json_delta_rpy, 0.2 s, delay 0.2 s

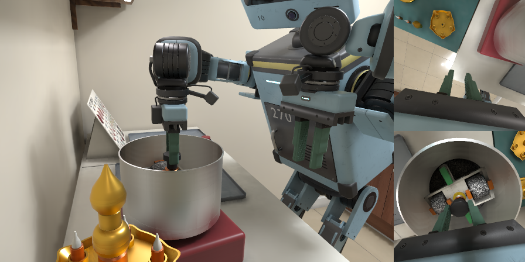R 553 83 1029, 1 0 -100, 25 97 0, 39. L 389 313 1080, 1 0 -100, 2 -100 0, 27. Base. Camera 770 635 1261, -43 -86 -28, -90 44 2

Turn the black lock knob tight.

{"right": {"position": {"x": -0.3, "y": -0.4, "z": 0.3}, "rotation": {"roll": 0.2, "pitch": 0.3, "yaw": -24.0}, "grip": 0.27}}
